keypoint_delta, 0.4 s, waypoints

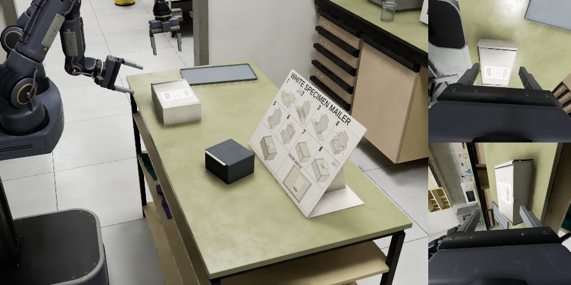R -296 760 1651, 87 41 27, -39 91 -12, 90. L -188 713 1819, 9 98 -18, 95 -3 30, 90. Base. Camera 1740, 0 53 85, 100 0 0

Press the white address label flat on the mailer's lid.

done
